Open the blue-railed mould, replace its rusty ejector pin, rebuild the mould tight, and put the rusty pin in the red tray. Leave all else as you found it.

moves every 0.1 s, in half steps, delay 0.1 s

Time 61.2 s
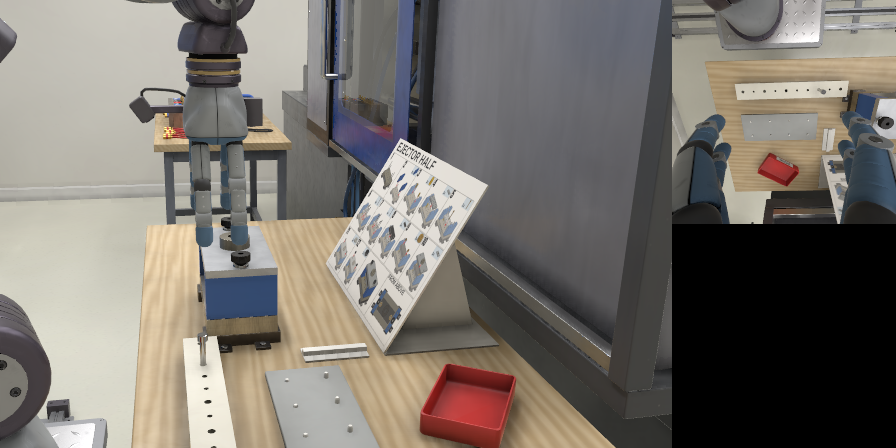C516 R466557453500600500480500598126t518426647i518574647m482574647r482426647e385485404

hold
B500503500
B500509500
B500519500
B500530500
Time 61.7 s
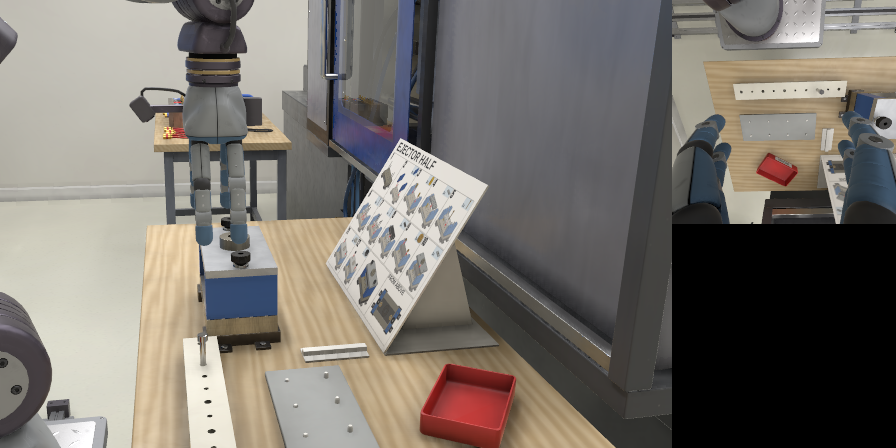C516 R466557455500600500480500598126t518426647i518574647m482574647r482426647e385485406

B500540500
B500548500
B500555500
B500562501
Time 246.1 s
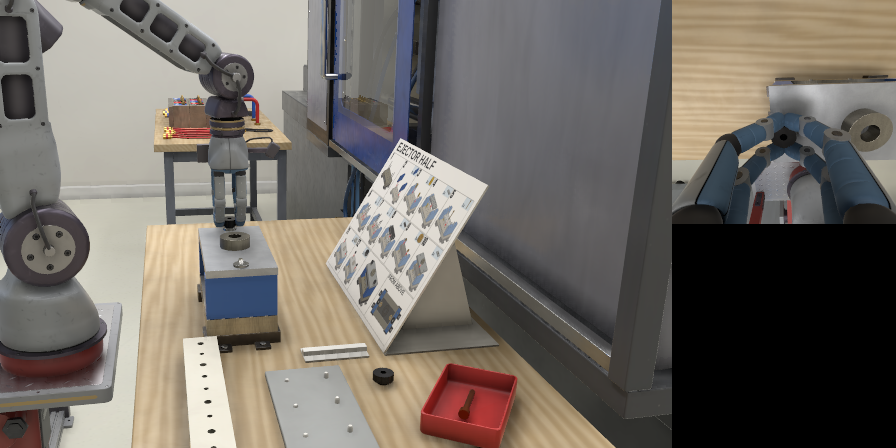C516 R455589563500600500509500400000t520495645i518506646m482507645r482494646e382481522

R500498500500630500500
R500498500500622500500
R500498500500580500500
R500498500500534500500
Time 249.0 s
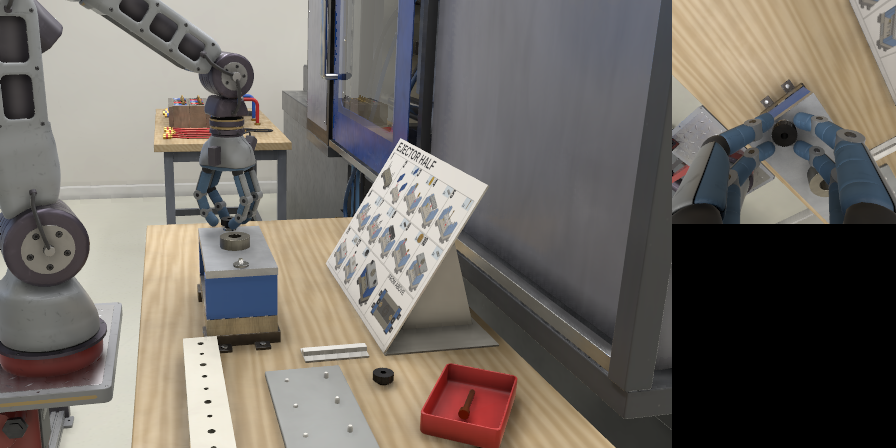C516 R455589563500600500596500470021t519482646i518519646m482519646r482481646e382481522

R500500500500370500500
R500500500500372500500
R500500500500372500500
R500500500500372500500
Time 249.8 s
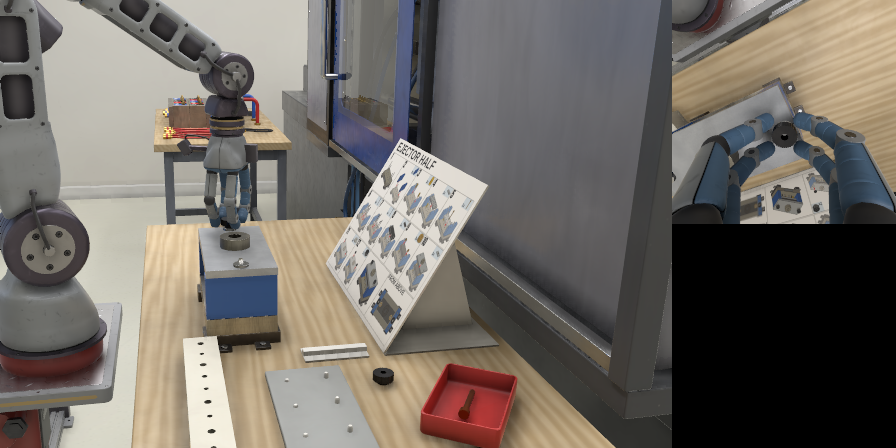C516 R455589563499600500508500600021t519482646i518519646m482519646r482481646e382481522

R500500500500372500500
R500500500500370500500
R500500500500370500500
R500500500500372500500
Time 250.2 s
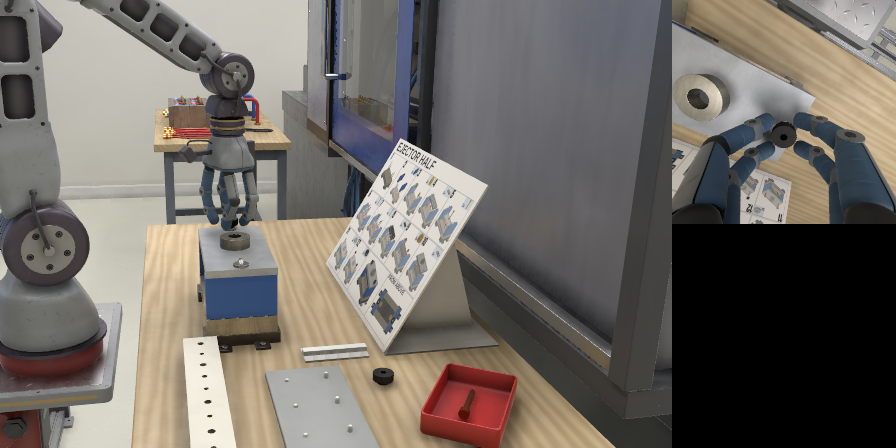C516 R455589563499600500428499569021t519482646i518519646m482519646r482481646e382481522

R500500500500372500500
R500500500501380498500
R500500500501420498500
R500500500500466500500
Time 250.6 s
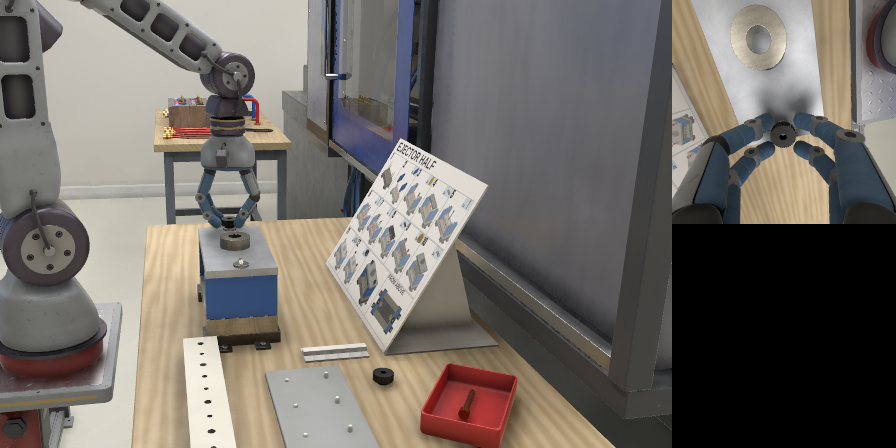C516 R455589563499600500401499489021t519482646i518519646m482519646r482481646e382481522

hold
hold
hold
hold
hold
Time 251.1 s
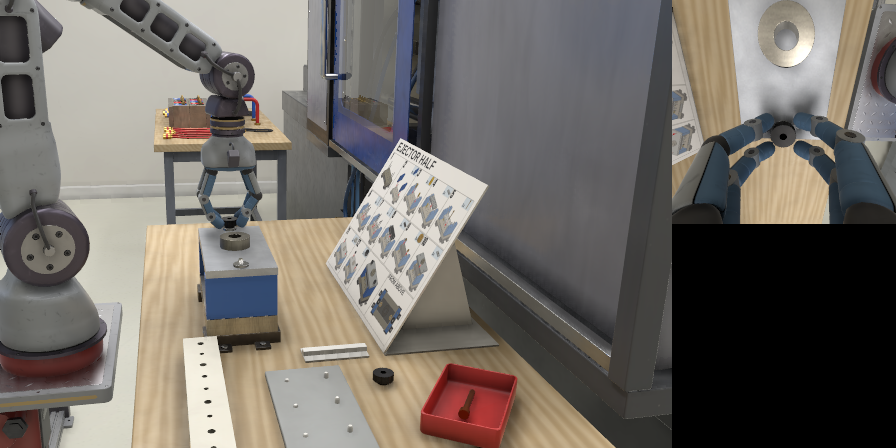C516 R455589563499600500403499474021t519482646i518519646m482519646r482481646e382481522

R500502500
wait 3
Rt500503500i500497500m500497500r500502500
Rt500505500i500496500m500496500r500504500
R500500500500498500500i500495500m500496500
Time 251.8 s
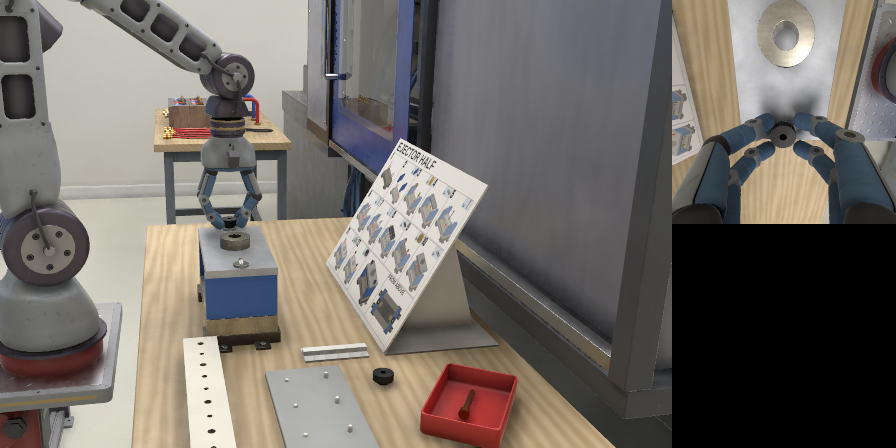C516 R455589563499600500403499474018t519483646i518517646m482518646r482482646e382481522

Rt500505500i500495500m500496500r500504500
R500500500500498500500t500505500i500495500m500496500r500504500
R500500500500506500500i500495500m500496500r500504500
R500500500500548500500t500499500i500495500m500496500r500504500
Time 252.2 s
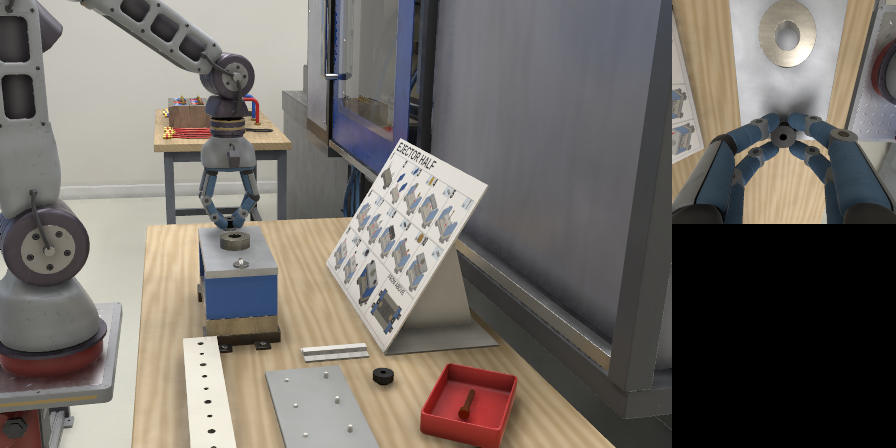C516 R455589563499600500404499473007t519489647i518512647m482513646r482486646e382481522

R500500500500594500500t500499500i500495500m500496500r500504500
R500500500500622500500i500495500m500501500r500499500
R500500500500628500500t500502499i500498499m500498499r500501499
R500502500500630500500t500506497i500492496m500492496r500507497
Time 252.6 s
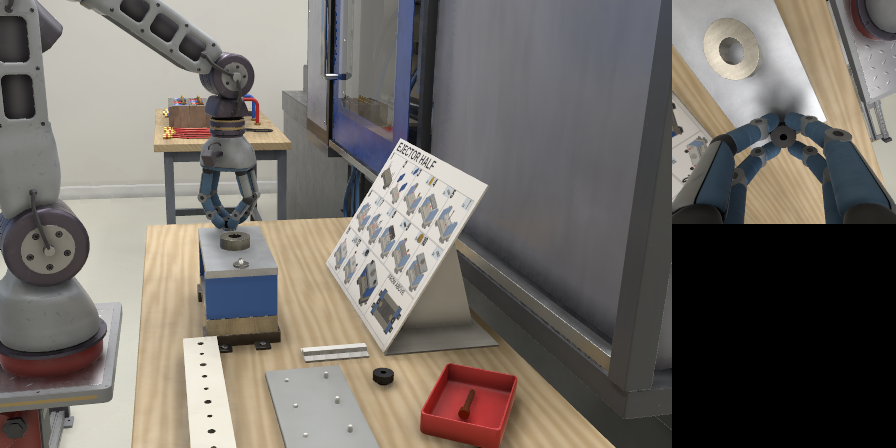C516 R455589563499600500407499536005t519488647i518508647m482512647r482488647e382481522

R500502500500630500500t500510495i500487493m500485493r500514494
R500500500500628500500t500511495i500485492m500482492r500517493
R500498500500628500500m500484493
R501498498500630500500t500508497
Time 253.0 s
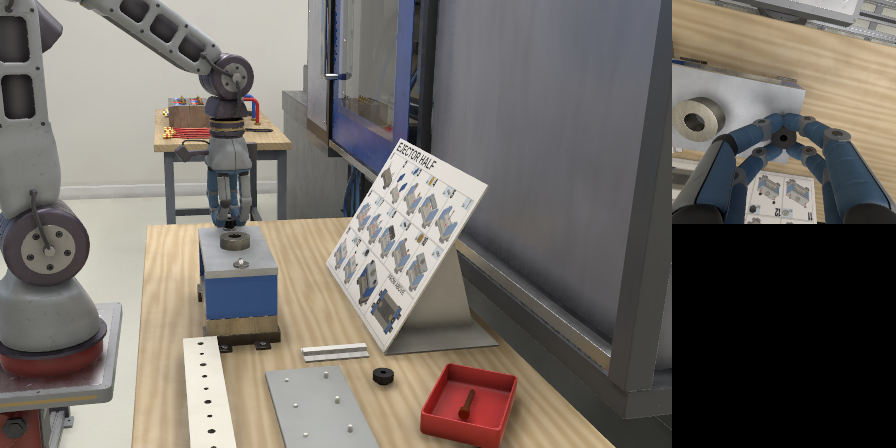C516 R455590563500600500469500595000t519493644i518506645m482509645r482491645e382481522

R501498498500630500500
R501498498502628501500
R500498500502628501500
R500498500500630500500
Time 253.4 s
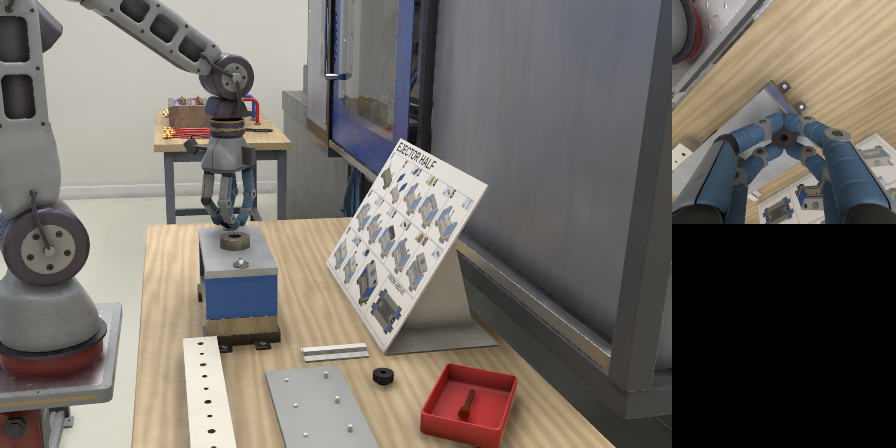C516 R455590563500600500555500584000t519493645i518506645m482509645r482491645e382481522

R501498498499630502500
R500498497500628500500r500514494
R500500497500628500500
R498498499500628500500
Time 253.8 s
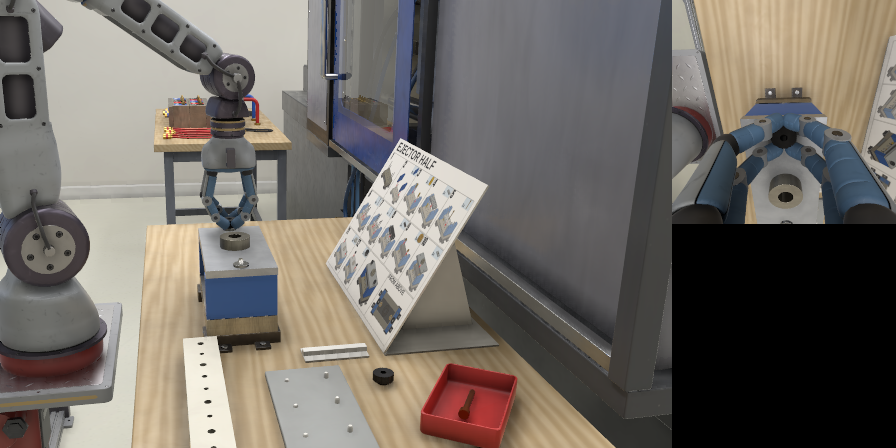C516 R455590563500600500600500510000t519493645i518506645m482509645r482491645e382481522

R498498499500630500500
R498500499500630500500
R498500499500630500500
R498498499502628501500
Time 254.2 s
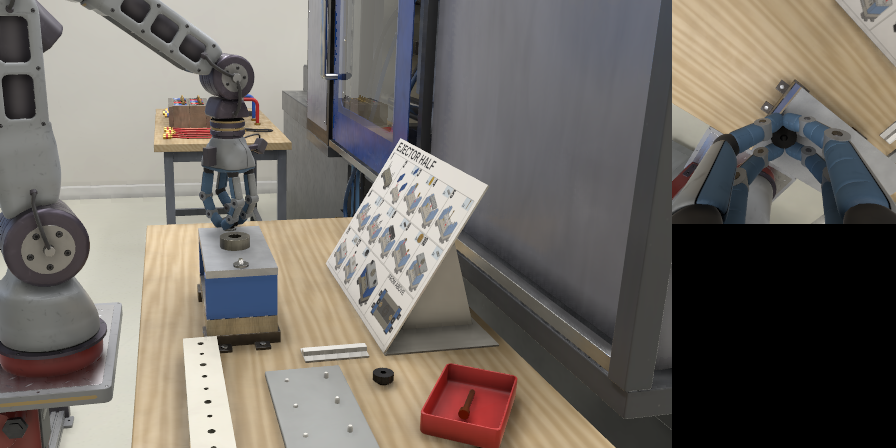C516 R455590563500600500570500429000t519493645i518505645m482509645r482492645e382481522

R498498499500620500500r500512494
R498498499500580500500t499508496m500485493r500512494
R497498500500536500500i500488494
Rt499507497
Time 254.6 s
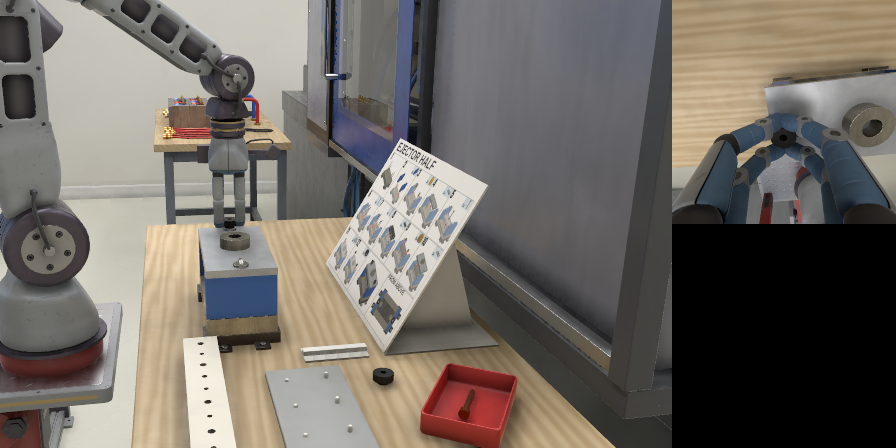C516 R455590563500600500510500401000t519494644i518503644m482508645r482494645e382481522

hold
Rm500486494
R499498502500526500500
R499498502500572500500
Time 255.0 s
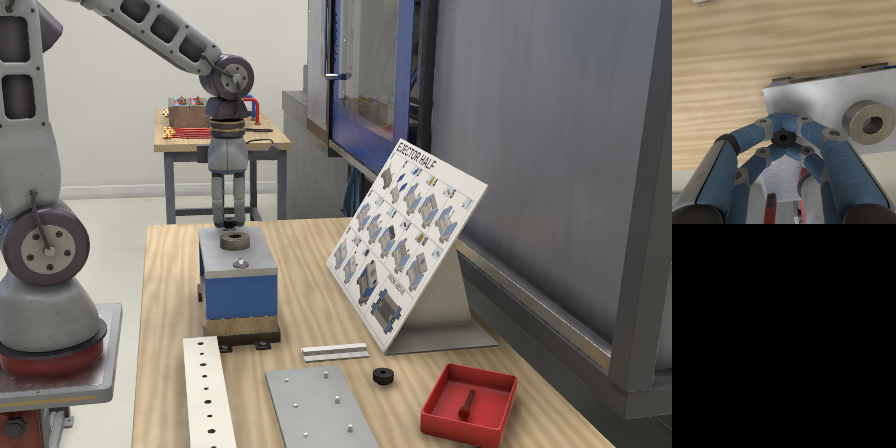C516 R455590563500600500508500400000t519494645i518503645m482507645r482495645e382481522

R499498502500584500500
R500498500502554501500
hold
hold
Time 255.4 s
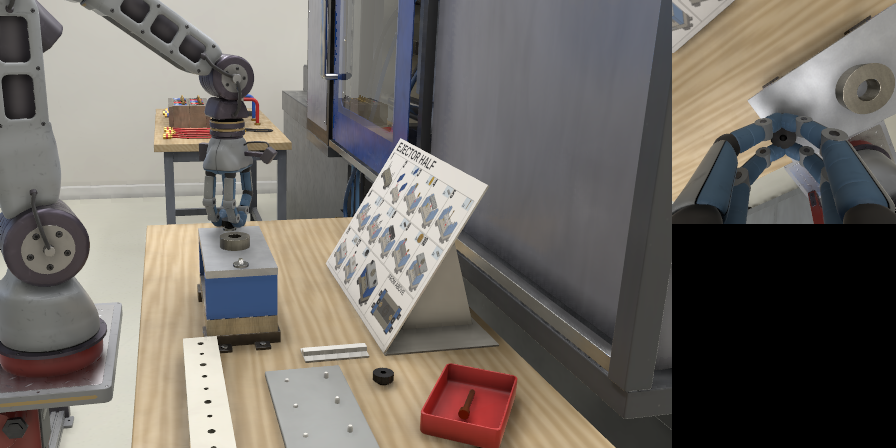C516 R455590562500600500467500406000t519494645i518502644m482507645r482495645e382481522

R499498502500504500500
hold
Rt499506497i500491495m500488494r500509495
Rt499498500i500502499m500499498r500499499
Rt499488502i500514502m500510501r500488502
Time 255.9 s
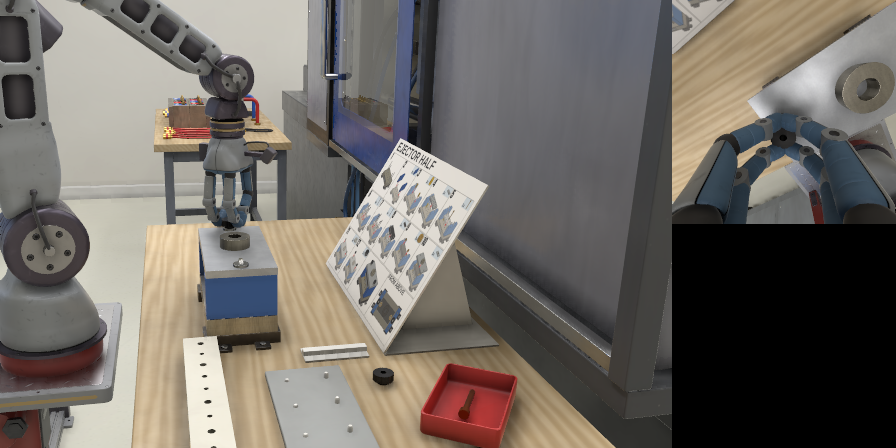C516 R455590563500600500467500406000t519494645i518502644m482507645r482495645e382481522

Rt499486501i500519502m500514501r500484502
Rt499486502i500522503m500514502r500481503
Ri500524504m500511502r500478504
Rt500498501i500520503m500504501r500487502
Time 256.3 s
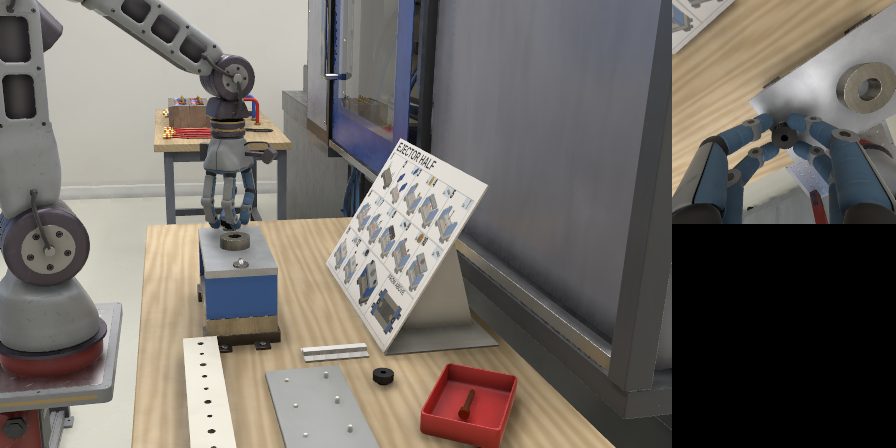C516 R455590563500600500467500406021t518479647i518517646m482520646r482482646e383481522

Rt500501500i500503501m500499500r500498500
R500494500i500496500m500498500r500503500
R500484500r500504500
R507468492500498500500r500503500
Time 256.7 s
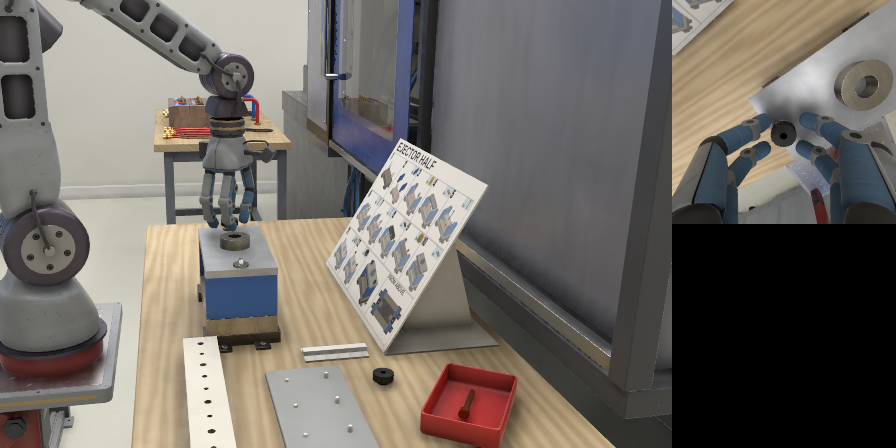C516 R455589563500600500466500406029t518479647i518524647m482521647r482477647e382481522

R517458478500494500500
R534460455500490500500
R553478432500484500500
R568492416500482500500
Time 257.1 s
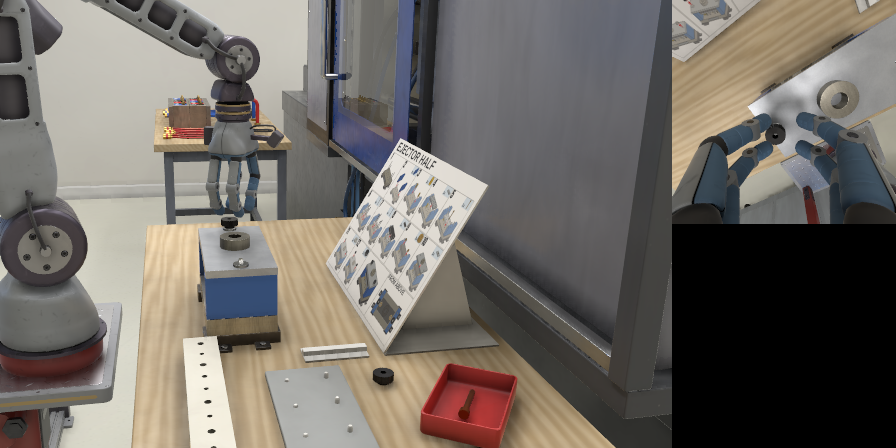C516 R459581557500600500470500405027t518479647i518522647m482521647r482479647e379481521

R573500410498480499500
R574500408498480499500
R574502408497480500500
R572500408497480500500
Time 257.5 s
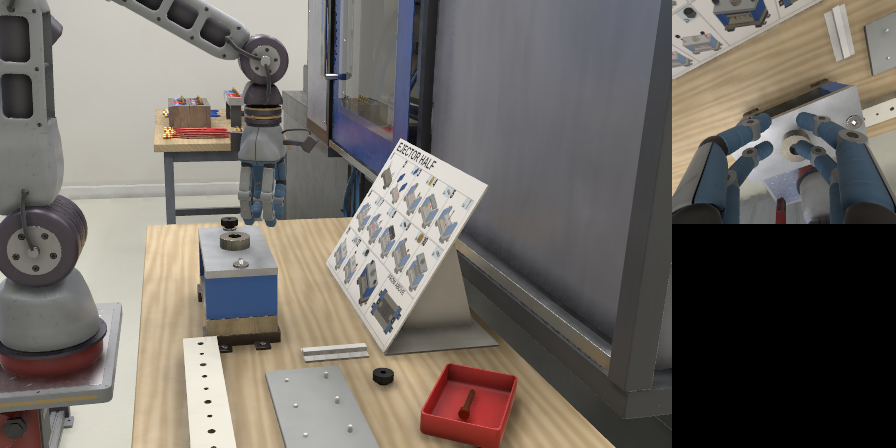C516 R474581539499600501484501401027t518479647i518522647m482521647r482479647e387481524

R572500408498480499500
R573500410498482499500
R573502410498482499500
R573506410498480499500
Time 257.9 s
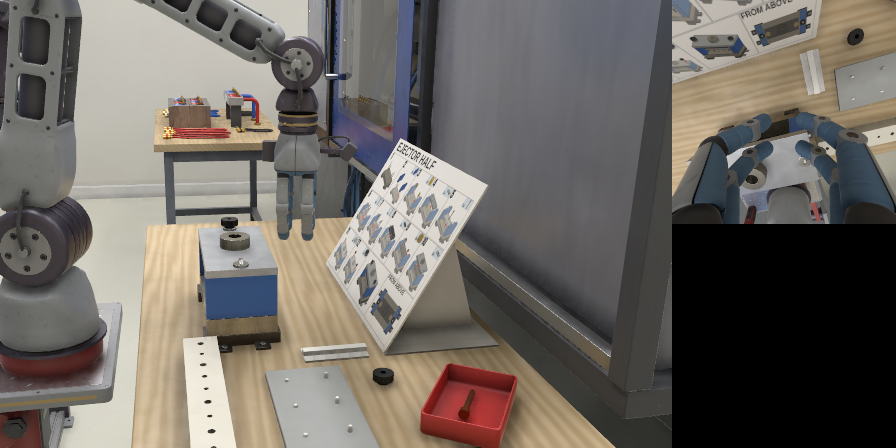C516 R489581521499600501497501400027t518479647i518522647m482521647r482479647e399482524

R570512410498480499500
R570526413498480499500
R566540417498482499500
R565550419498482499500
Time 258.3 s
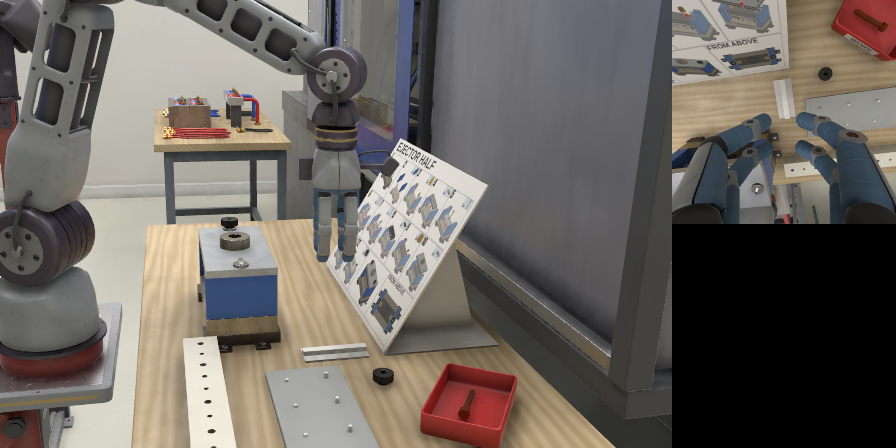C516 R503585503499600501511501401027t518479647i518522647m482521647r482479647e415485519

R564552420498480499500
R560560425498480499500
R555572434500480500500
R539584452498484499500
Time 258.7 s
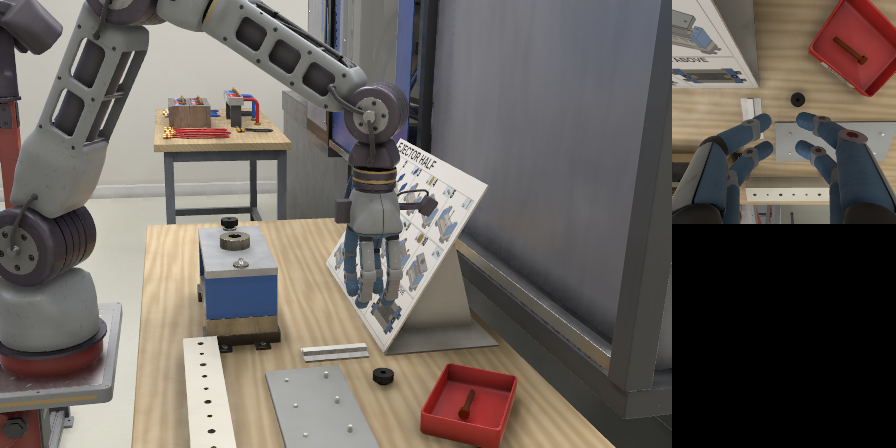C516 R515596487500600500524500403027t518479647i518522647m482521647r482479647e431492512

R521592476
R505574494498498499500
R500540500
hold
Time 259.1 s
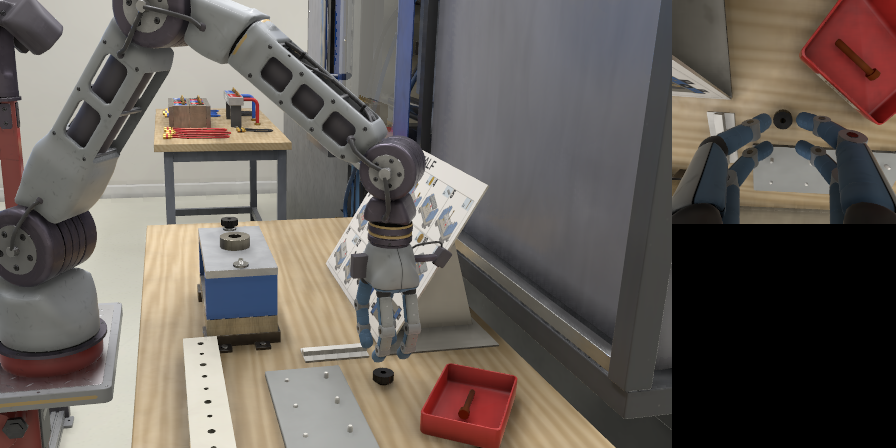C516 R519612482499600500529500404027t518479647i518522647m482521647r482479647e442499507

hold
hold
hold
R500520503
R500538503
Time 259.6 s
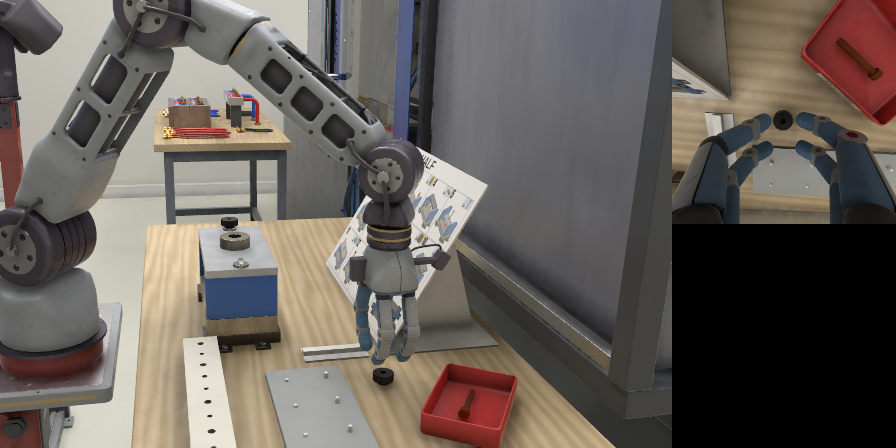C516 R519612483500600500529500404027t518479647i518522647m482521647r482479647e443499506

R500544503
R502534501
R502530501
R500524500
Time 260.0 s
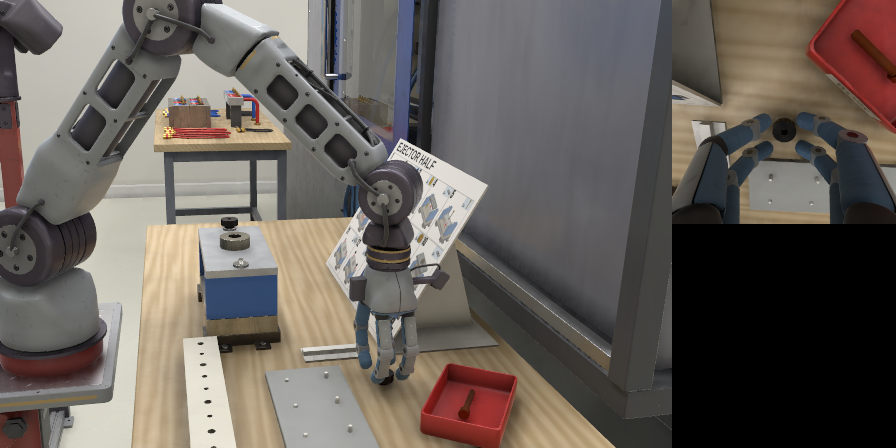C516 R519621483500600500529500404027t518479647i518522647m482521647r482479647e446501506

hold
R500504500
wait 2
Rt500504500i500496500m500495500r500504500
R498500499500498500500t500505500i500494500m500494500r500506500
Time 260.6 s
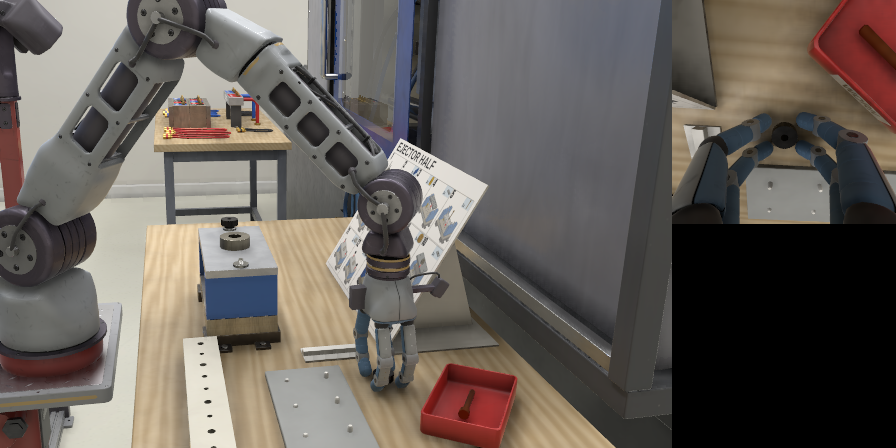C516 R519623483500600500529500404027t518479647i518522647m482521647r482479647e447502505

Rt500505500m500494500
R498500499500500500500t500505500i500494500m500494500r500506500
Rt500505500i500494500m500494500r500506500
Rt500505500i500494500m500494500r500506500
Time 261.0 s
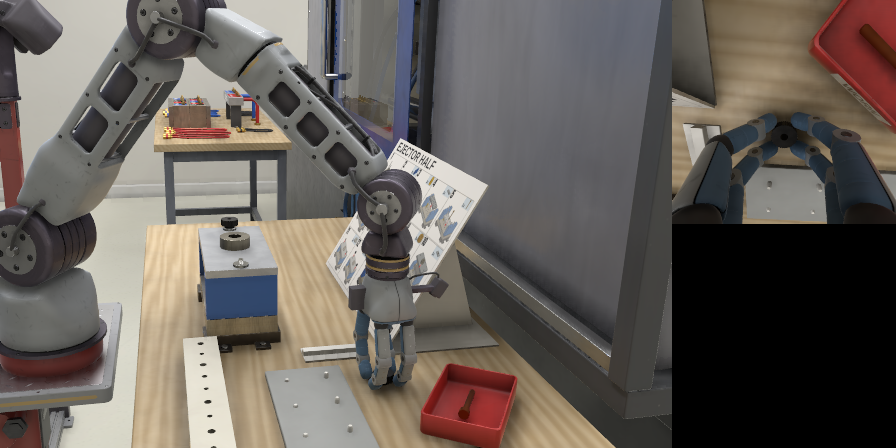C516 R519623483500600500530500405013t518486647i518515647m482514647r482485647e447502505

Rt500506500i500494500m500494500r500506500
Rt500500499i500498499m500493499r500506499
Rt500503499i500496498m500495498r500504499
R500498500t500507497i500490496m500490495r500509496
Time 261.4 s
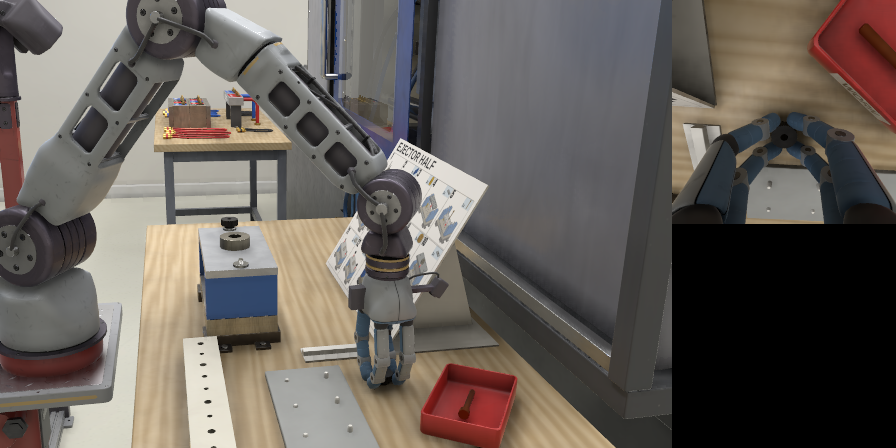C516 R519623483500600500530500405007t518488647i518511647m482509648r482490647e447502505

R499480502t500511495i500484493m500485492r500515492
R499462502
R502450501t500509496
R500454500m500486494
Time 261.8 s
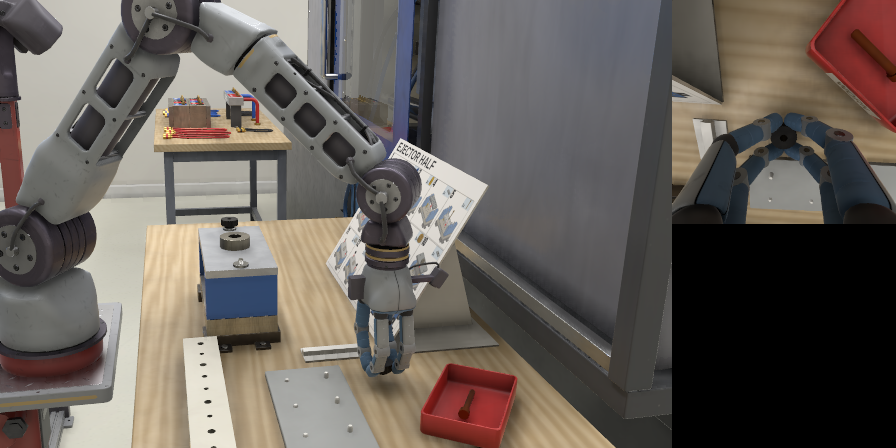C516 R519618483500600500530500405001t519492645i518508646m482507646r482492646e445501506

R500468500t500509496i500485493m500485493r500515493
hold
Rt499509496
hold
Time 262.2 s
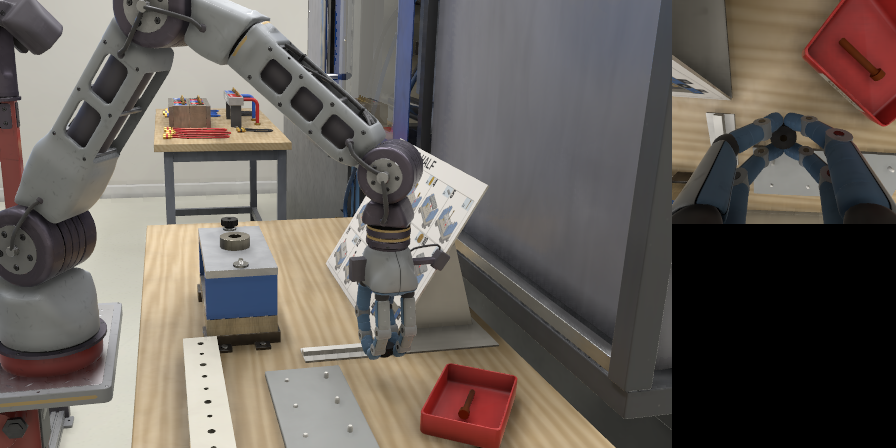C516 R519613483500600500530500405000t519492645i518508646m482506646r482492646e442499507

hold
R490476505500472500500
R480452511500442500500
R467440519500414500500
R461450524500398500500
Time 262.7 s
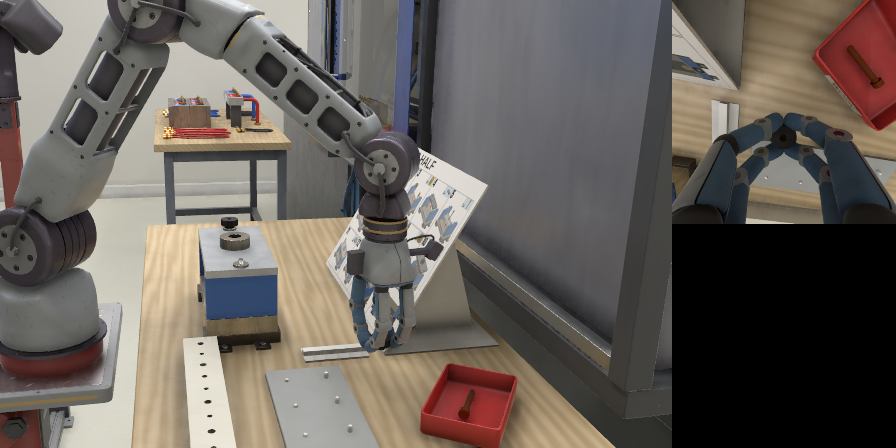C516 R517608484500600500547500412000t519492645i518508646m482506646r482492646e439496508

R455452527499388502500
R454452529499386502500
R454454529500386503500
R452454527502386501500
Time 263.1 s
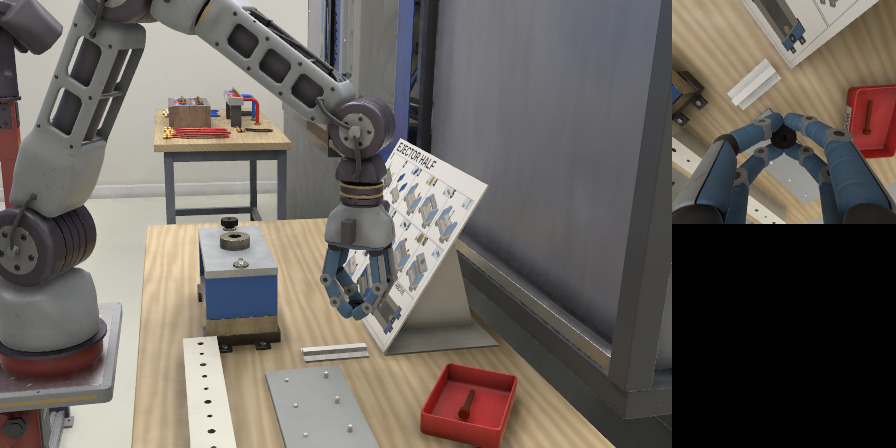C516 R509598489500600499594500466000t519492645i518508646m482506646r482492646e428490512

R455454527502386501500
R452452527502386501500
R454454529500386500500
R451456529500386500500
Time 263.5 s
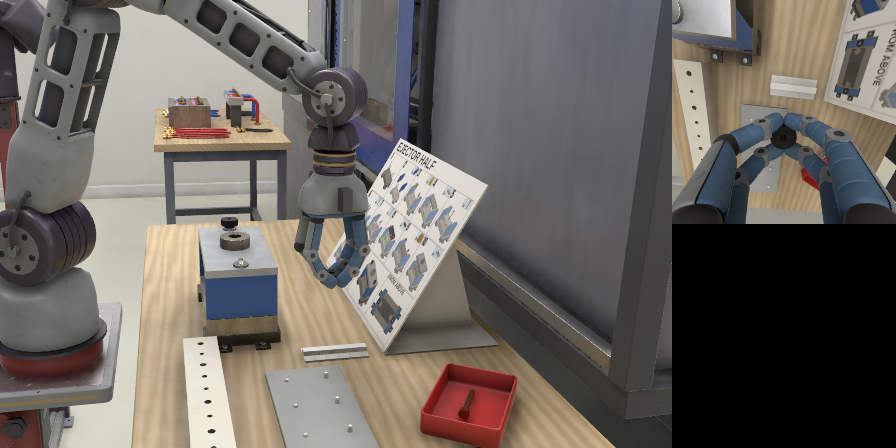C516 R499589495500600500590500543000t519492645i518508646m482506646r482492646e416486516

R448466532499386502500
R446474532500386503500
R441484534500386503500
R440494535500388500500
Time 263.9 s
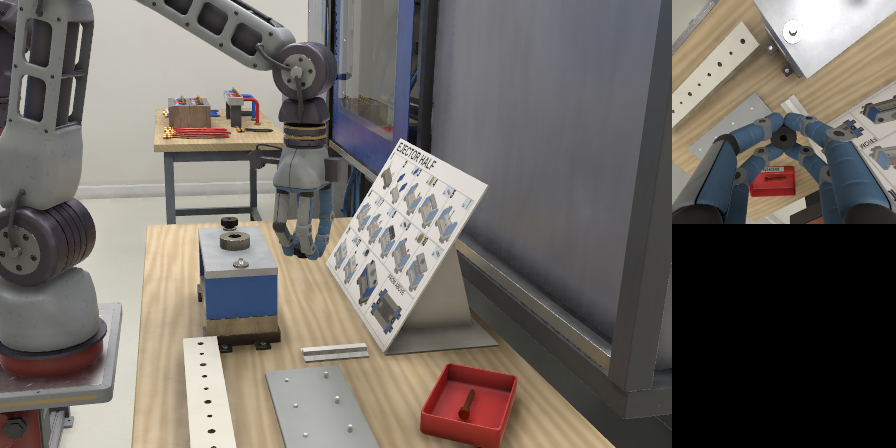C516 R489582501500600500532500595000t519492645i518508646m482506646r482492646e404482521

R439498537500388500500
R439500537502386501500
R439500537500386503500
R440504535500390500500
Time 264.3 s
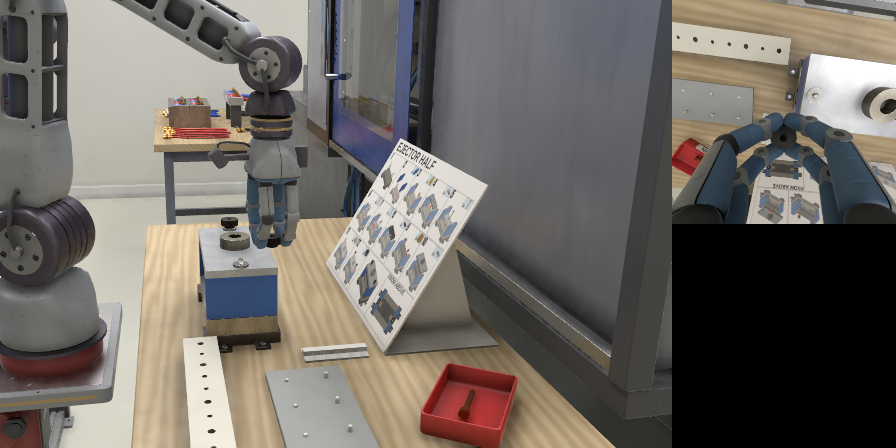C516 R477581508500600500456500590000t519492645i518508646m482506646r482492646e391481524

R451520529500404500500
R463532521502424501500
R481528513502456501500
hold
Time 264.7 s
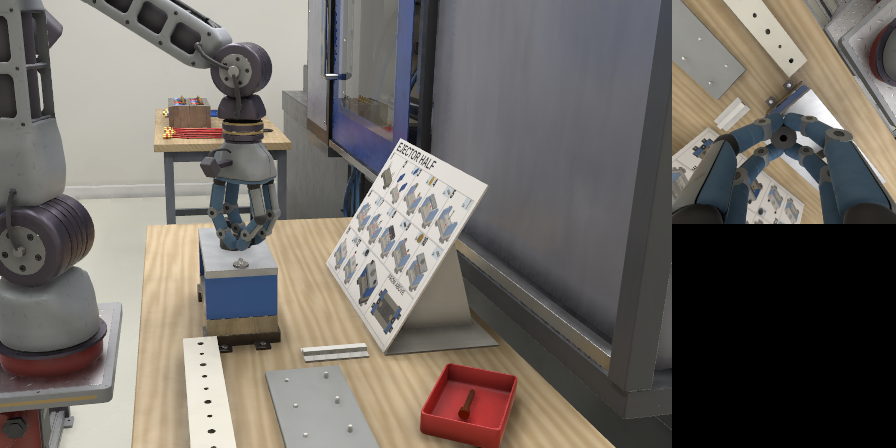C516 R467584514500600500410500543000t519492645i518508646m482506646r482492646e381481525

R500502500500498500500
hold
hold
R500504500
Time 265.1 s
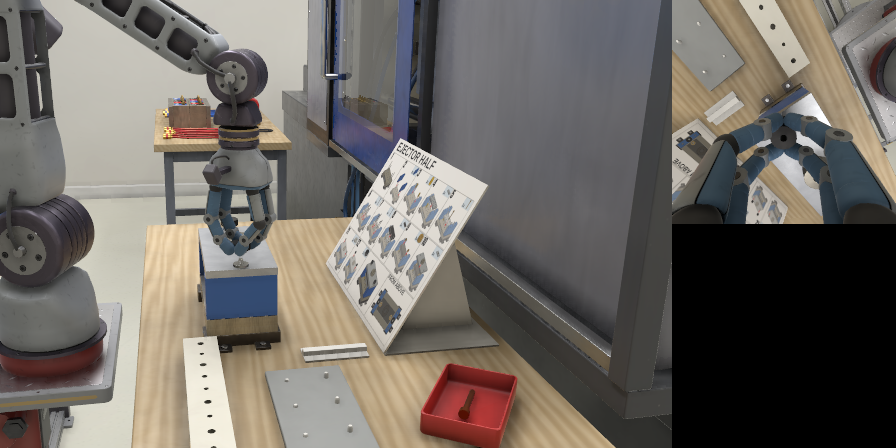C516 R466586515500600500407500536000t519492645i518508646m482506646r482492646e381481525

R500508500
R500512500500498500500
R500512500
R498512499
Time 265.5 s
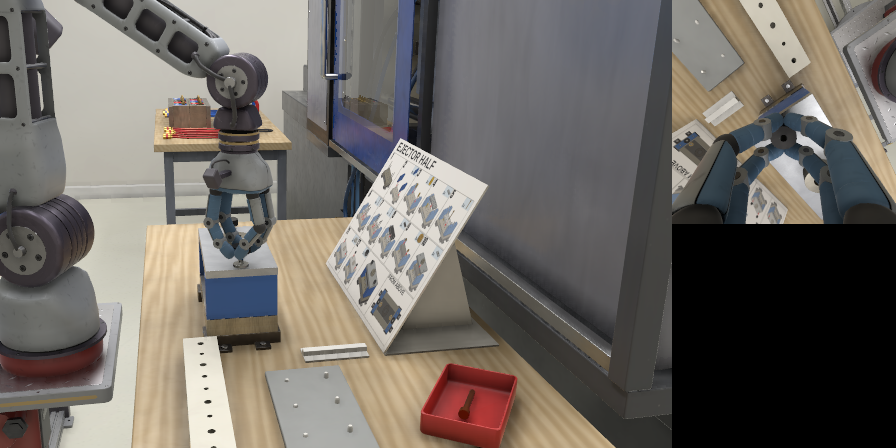C516 R466587515500600500407500536000t519492645i518508646m482506646r482492646e382481525

R498510499500506500500
R500506500500548500500
R500502500500594500500
R500500500500624500500
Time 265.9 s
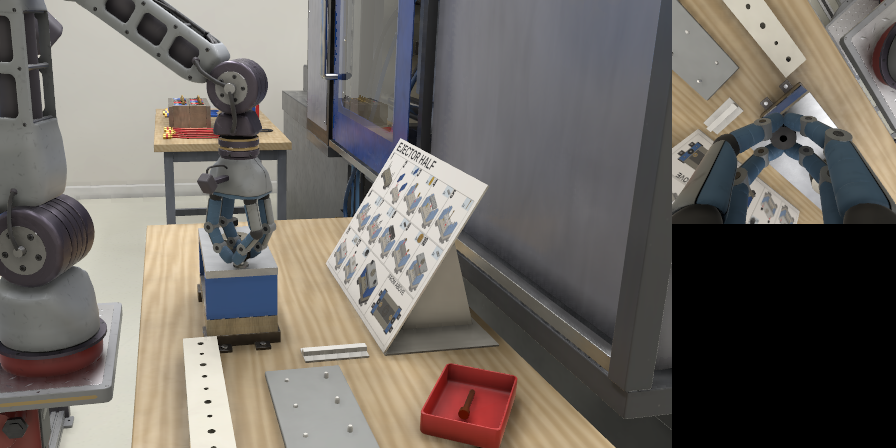C516 R465589515499600500416499554000t519493645i518507646m482507646r482492646e383481525

R500500500500630500500
R498500499500630500500
R498500499500628500500
R498500499500628500500
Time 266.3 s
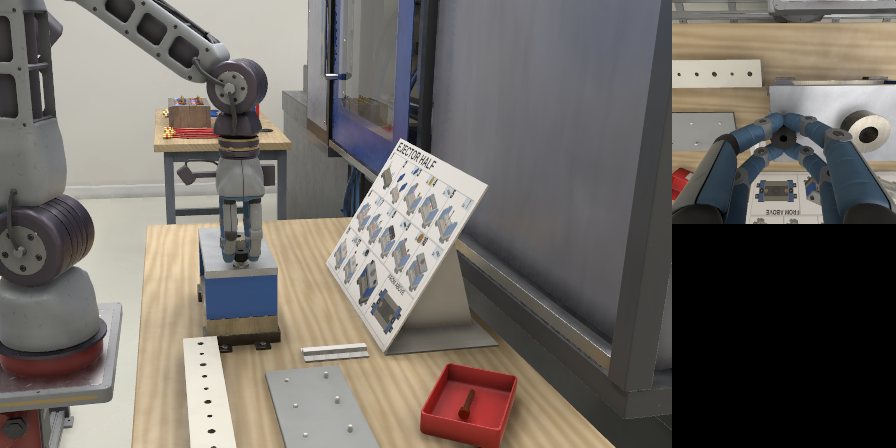C516 R466589515500600500489500599000t519493645i518507646m482507646r482492646e383481525

R498500499500628500500
R498500499500630500500
R498500499502630501500
R498500499502630501500
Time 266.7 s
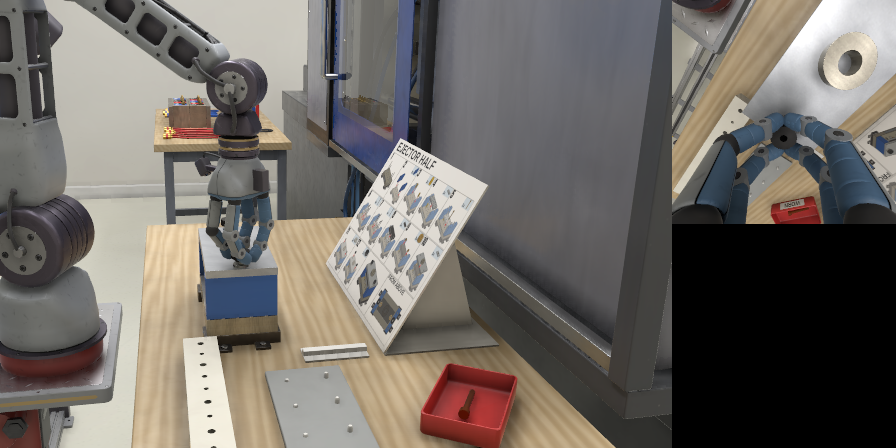C516 R466589515500600500570500571000t519493645i518507646m482507646r482492646e383481525

R498500499500630500500
R497500500500628500500
R497500500500628500500
R497500500500630500500
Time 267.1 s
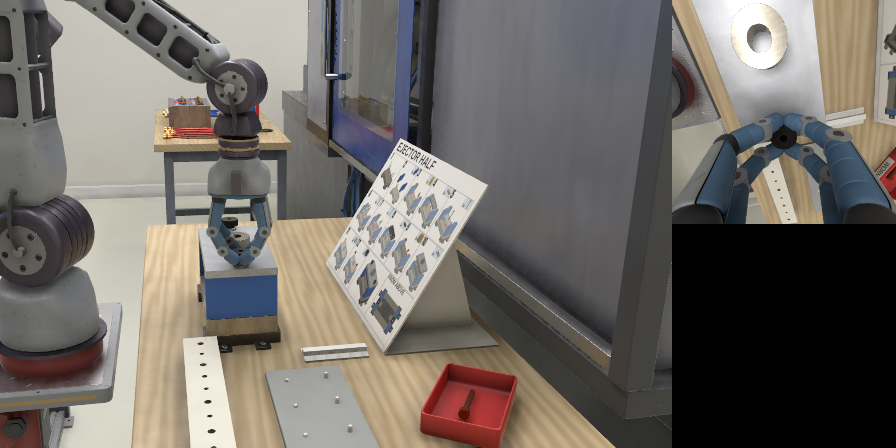C516 R466589515500600500600500490000t519493645i518507646m482507646r482493646e383481525

R498500499500630500500
R497500500500630500500
R499500502502628501500
R499500502500628500500
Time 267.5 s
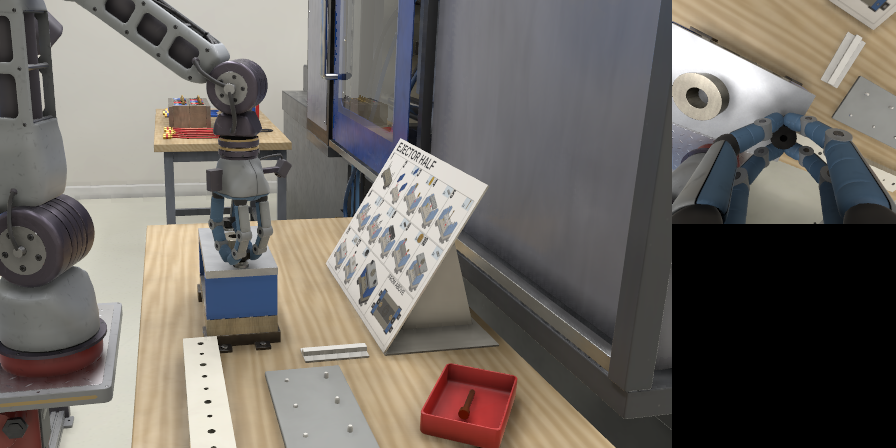C516 R466589514500600500554500416000t519493645i518507646m482507646r482493646e383481525

R500500500500630500500
R500500500500630500500
R500498500500630500500
R500496500500628500500
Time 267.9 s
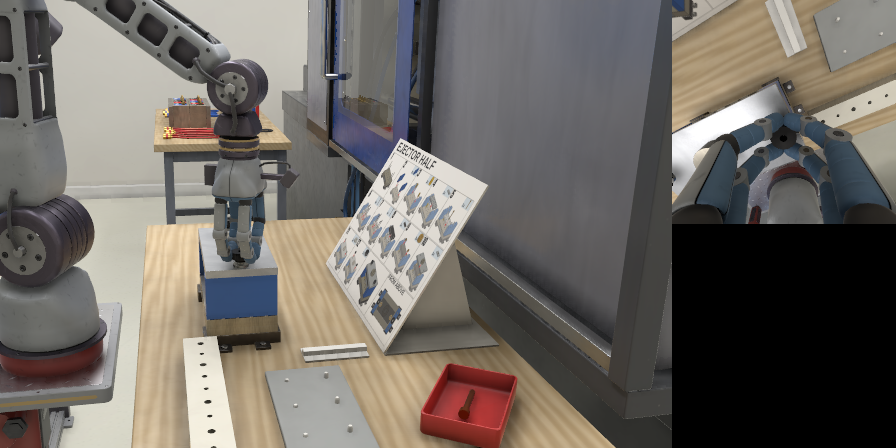C516 R465589514499600500469500405000t519493645i518507646m482507646r482492646e383481525

R500494500500628500500
R500490500500630500500
R500488500498622499500
R500488500498580499500
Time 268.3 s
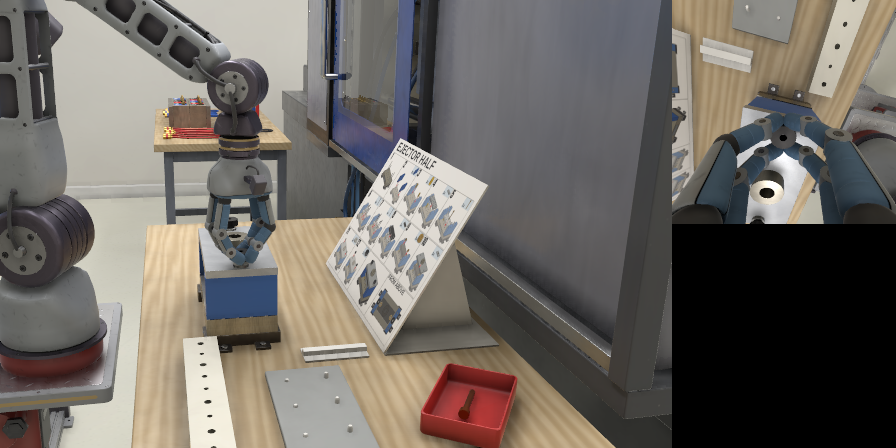C516 R465589515499600500406499465000t519492646i518507646m482507646r482492646e383481525

hold
R500490500500506500500t499510495i500485492m500484492r500516492
hold
hold
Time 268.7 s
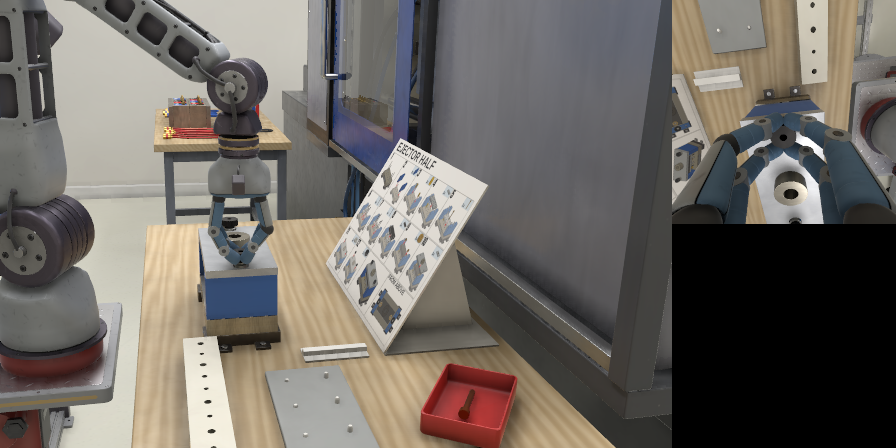C516 R465589515499600500401499488000t519492646i518507646m482507646r482492646e383481525

R500492500t500505498i500492497m500492497r500508497
R500494500500502500500t500499500i500499500m500501500r500501500
R500496500i500501500r500499500
R500498500500494500500
R500498500500452500500t500499500i500500499m500500499r500499499
R500498500500404500500i500501499m500501499
